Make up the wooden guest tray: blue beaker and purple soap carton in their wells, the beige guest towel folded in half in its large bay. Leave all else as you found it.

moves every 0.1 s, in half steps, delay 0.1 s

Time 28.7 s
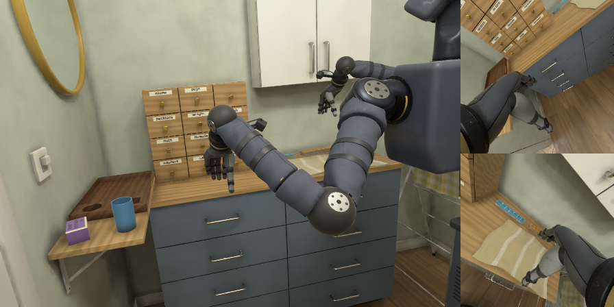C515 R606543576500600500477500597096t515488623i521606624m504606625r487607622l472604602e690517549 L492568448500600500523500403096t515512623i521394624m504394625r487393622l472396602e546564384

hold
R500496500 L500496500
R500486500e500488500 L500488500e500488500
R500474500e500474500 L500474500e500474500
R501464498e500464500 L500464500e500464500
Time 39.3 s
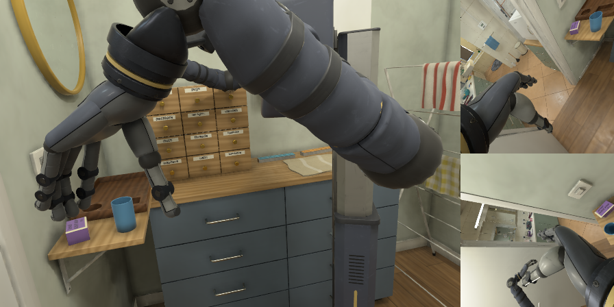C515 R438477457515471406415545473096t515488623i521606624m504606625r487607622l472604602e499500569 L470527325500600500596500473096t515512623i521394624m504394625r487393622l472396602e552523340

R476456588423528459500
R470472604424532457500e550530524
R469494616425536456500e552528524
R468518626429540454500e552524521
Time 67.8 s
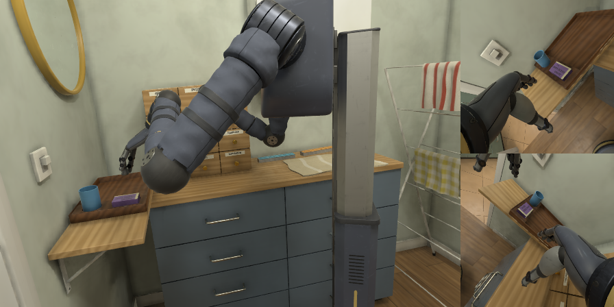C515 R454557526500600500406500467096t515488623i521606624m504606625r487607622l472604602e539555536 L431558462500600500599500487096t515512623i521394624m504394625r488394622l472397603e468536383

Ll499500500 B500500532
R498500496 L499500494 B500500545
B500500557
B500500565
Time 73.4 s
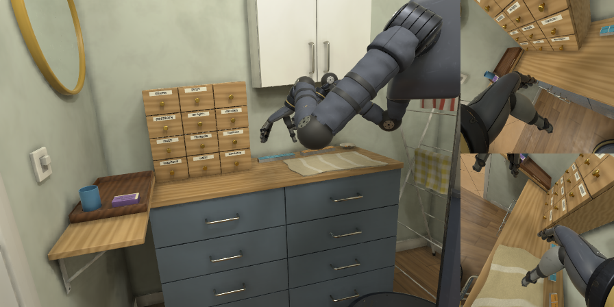C515 R588557583500600500400500501096t515488623i521606624m504606625r487607622l472604602e670556564 L545558531500600500589500454096t515512623i521394624m504394625r487393622l472396602e555536440

B500500431
B500500436
B500500442
L498500499 B500500448
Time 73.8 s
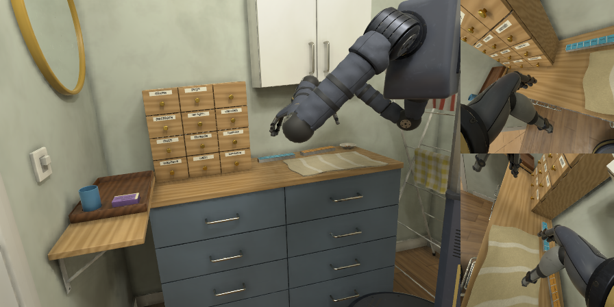C515 R611557595500600500402500522096t515488623i521606624m504606625r487607622l472604602e687556560 L558558553500600500577500437096t515512623i521394624m504394625r487393622l472396602e549536464

R498500499 B500500454
B500500461
B500500469
B500500477
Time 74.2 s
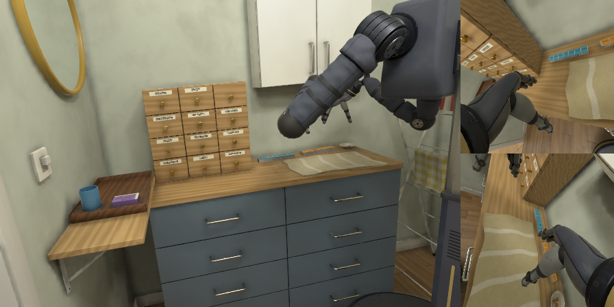C515 R627558601500600500406500535096t515488623i521606624m504606625r487607622l472604602e699556555 L569558566500600500568500427096t515512623i521394624m504394625r487393622l472396602e547536480

R498498499 L497500497 B500500484
R496498499500498500500
hold
hold
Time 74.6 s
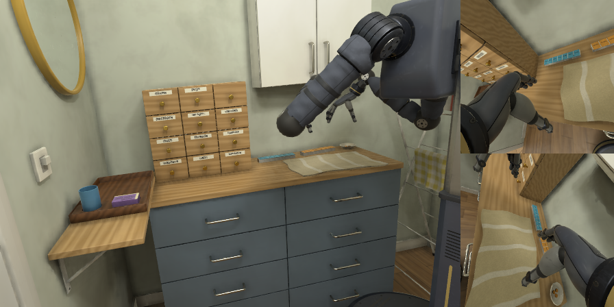C515 R631557602500600500407500538096t515488623i521606624m504606625r487607622l472604602e702555553 L572558569500600500565500424096t515512623i521394624m504394625r487393622l472396602e547535485

hold
hold
hold
Le494494501
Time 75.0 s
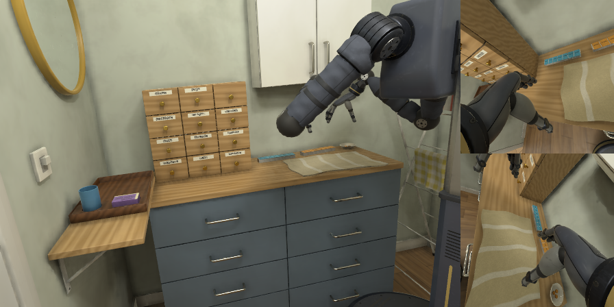C515 R631557602500600500407500537096t515488623i521606624m504606625r487607622l472604602e702555553 L572558569500600500565500424096t515512623i521394624m504394625r487393622l472396602e547535485

Le475474506
Le461454510
Le460446512
Le462444513
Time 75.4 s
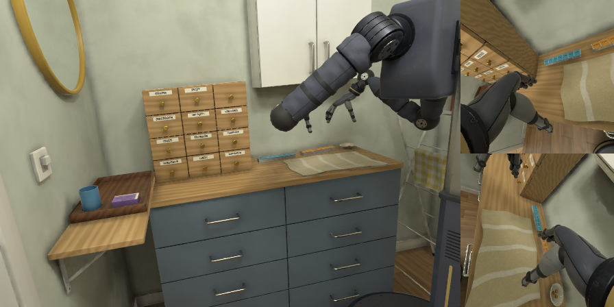C515 R631557602500600500407500537096t515488623i521606624m504606625r487607622l472604602e702555553 L572558569500600500565500424096t515512623i521394624m504394625r487393622l472396602e543530486

Le465444515
Le469444516
R499502502t500504501i500496501m500496500r500496500l500497502 L503502500t500496501i500508501m500504500r500504500l500502501e475446516
R494516513499494502500t500512501i500488501m500488500r500488500l500491505 L515514497501494498500t500489501i500515501m500512500r500512500l500508504e491470518
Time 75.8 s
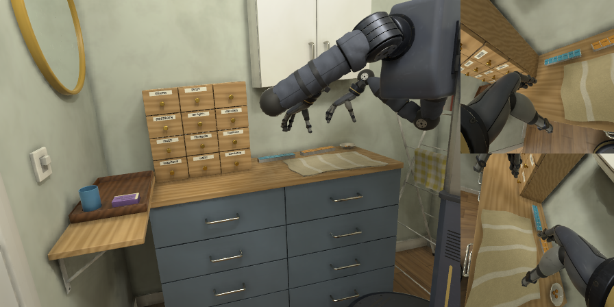C515 R631557602500600500407500537096t515488623i521606624m504606625r487607622l472604602e702556554 L572558569500600500565500424096t515512623i521395624m504394625r487393622l472396602e535518489

R489534527497488500500t500511501i500488501m500488500r500488500 L529532493504484498500t500488501i500514501m500512500l500508504e512506520
R485552542497484500500t500513500i500488500m500488500r500488500l501491504 L547552489507476498500t500487500i500512500m500512500r500511500
R480564553496480502500t500511500i500490500m500488500r500488500l501490503 L563564489507472498500t499488500i500505500m500512500r500511500l500508503
R476566552495478503500t500510501i500495500m500497500r500494500l500494502 L573564492507468498500t499495500i500504500m500505500r500510500l500509503
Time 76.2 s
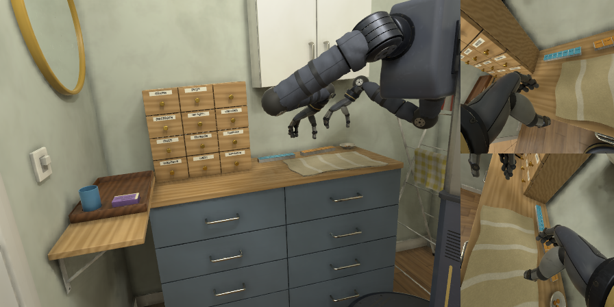C515 R628566608500600498404501528074t515502624i521590626m504592625r488592622l472594607e702554556 L580567567501600504575502434072t516497624i521412626m504408625r488407622l472404606e537518493

R474560548495476503500t500503500m500498500r500498500l500495501 L577558497508466496500t500495500i500503500m500505500r500504500
R470550540496476502500t500506500i500498500m500498500r500498500 L577550506508466496500t500497500i500502500m499500500r500502500e578556540
R468538533496476502500t501519498i500490500m500493500 L578540511508466499500t500492500i500503500m500501500e586546543
R468530523496476502500t500501500i500499500m500499500 L578530521508468499500t500499500i500501500m500501500e591540543
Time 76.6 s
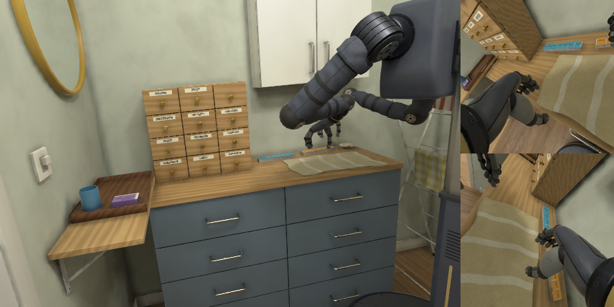C515 R622579618500600493400500510061t515511625i521586626m504587625r488586622l473587609e697551564 L597579568502599510590503456061t515491624i521415626m504413625r488414622l472413609e553532501

R472524516496476502500t500495500i500501500m500499500 L577524529508468496500t500495500i500504500m500503500e596534541
R474518507495476503500 L574518536508466496500t500503500i500499500m500502500e596524541
R478516502495476503500i500501500 L568518539510468498500e591506547
R483534499496480502500 L555534537507474498500e573498540
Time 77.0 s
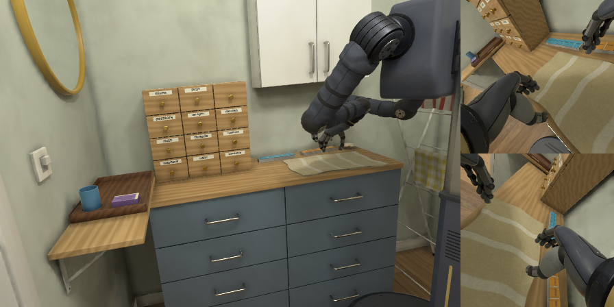C515 R615584621500599489400499491059t515510625i521584626m504585625r488585622l473587609e690546571 L613584575500599517598503480057t515488624i521417626m504416625r488415622l472413609e573540510

R486552499497486500500 L539552528504480498500e561502523
R491554498 L522554515504488498500
R496542499500498500500 L509542505
R500526497 L501524498
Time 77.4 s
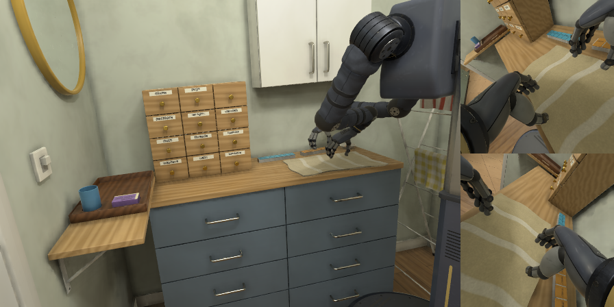C515 R613594621501599486402498482060t515509625i521585626m504585625r488585622l473587609e685544574 L621594581498598520600503493060t515491624i521416626m504416625r488415622l472413609e587540516

R500506500502500501500
hold
hold
R501514498 L500514500
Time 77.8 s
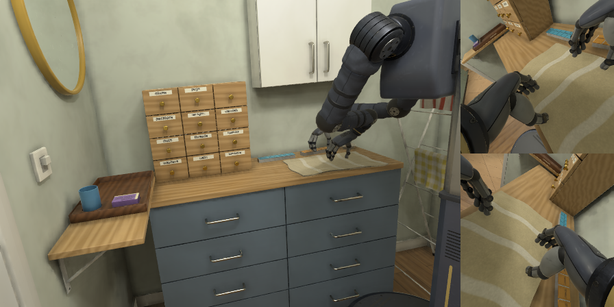C515 R613596621500599487402498482060t515509625i521585626m504585625r488585622l473587609e684544573 L621596580499598520600503493060t515491624i521416626m504416625r488415622l472413609e588541515

R501528498 L500526500
R498534499 L500532500
R497532500 L500534500
R500530500 L500532500
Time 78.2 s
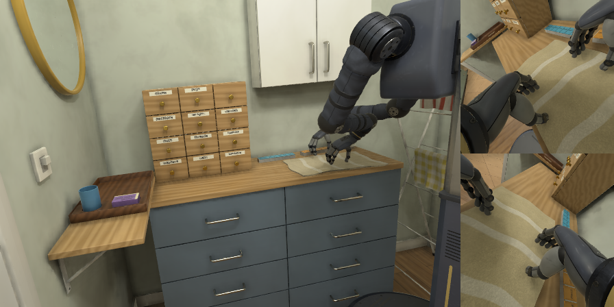C515 R613602621500599487402498482060t515509625i521585626m504585625r488585622l473587609e683544573 L621602581499598520600503493060t515491624i521416626m504416625r488415622l472413609e590542514

R500524500 L500524500
R500514500 L501514498
hold
hold
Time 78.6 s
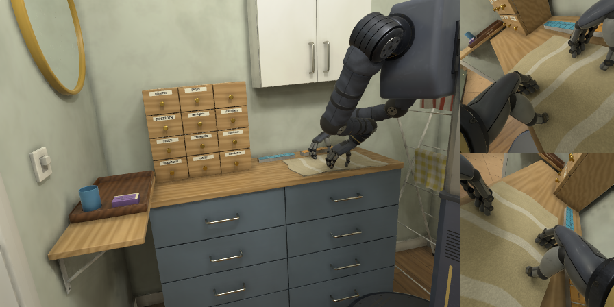C515 R613606621500599487402498482060t515509625i521585626m504585625r488585622l473587609e682543573 L621606581498598520600503493060t515491624i521416626m504415625r488415622l472413609e592543513

hold
hold
R501504498 L500504500
R501506498 L499506502
R501508498m500499500 L500506500
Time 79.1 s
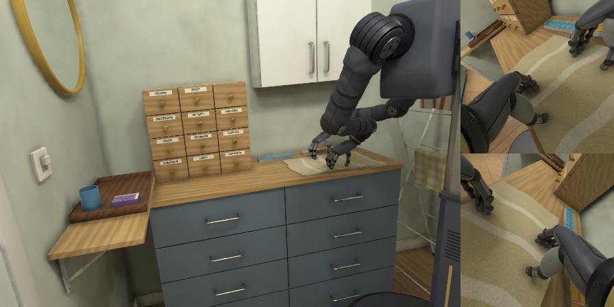C515 R613607621500599487402498482060t515509625i521585626m504585625r488585622l473587609e682543573 L621606581498598520600503493060t515491624i521416626m504415625r488415622l472413609e592543513

R501510498
L499508502
R501510498 Lr500501500
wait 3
Rt500505500i500496500m500495500r500495500l500495500 Lt500495500i500504500m500505500r500505500l500505500
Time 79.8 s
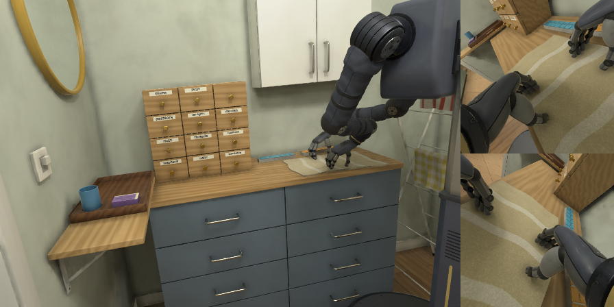C515 R613607621500599488402498482060t515509624i521585626m504584625r488585622l473587609e681543573 L621607581498598520600503493060t515491624i521416626m504415625r488415622l472413609e592543513

R501512498
Ri500496500r500495500l500495500 Li500505500l500505500
R501510498t500505500i500495500m500495501r500495500l500495500 Lt500495500i500505500m500505500r500505500l500505500
Ri500495500r500495500l500495500 Li500505500r500505500l500505500
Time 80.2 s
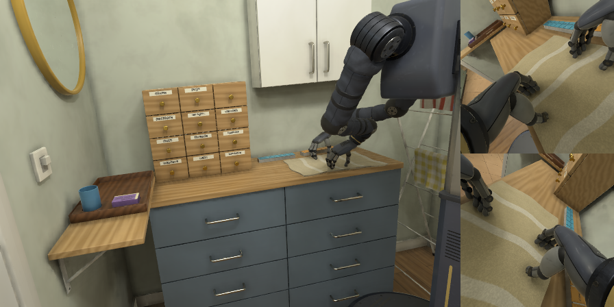C515 R613607621500599488402498482056t515510624i521581626m504581625r488580622l473581609e681543573 L621607581498598520600503493054t515489624i521420626m504419625r488418622l472418609e592543513

Rt500505500i500495500m500495500r500495500l500495500 Lt500495500i500505500m500505500r500505500l500505500
Rt500505500i500494500m500495500r500495500l500495500 Li500505500m500504500r500505500l500505500
R503512500t500505500i500494500m500495500r500495500l500495500 Lt499495500i500506500m500504500r500505500l500505500
Rt500505500i500494500m500495500r500495500l500495500 Lt499495500i500506500m500504501r500505500l500505500
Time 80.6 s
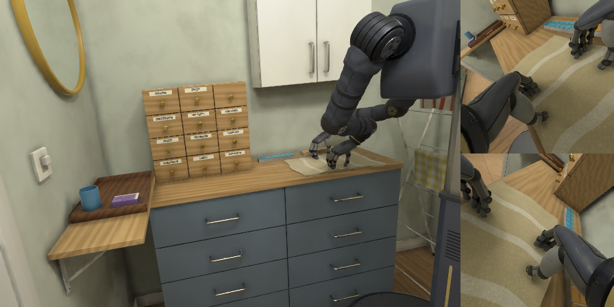C515 R613607621500599488402497482048t515512624i521574626m504577625r488574622l473575609e681543573 L621607581498598520600503493046t516486624i521427626m505423625r488423622l472425609e592543513

Rt500506500i500494500m500495500r500495500l500495500 Lt499495500i500506500m499504501r500505500l500505500
Ri500493500m500495500r500495500l500495500 Lt500495500i500506500m499504500r500505500l500505500
Rt500506500i500493500r500494500l500495500 Lt500495500i500506500m500505500r499505500l500505500
Rt500506500i500493500m500496501r500494500l500495500 Lt500494500i500506500m500505500r500505500l500505500
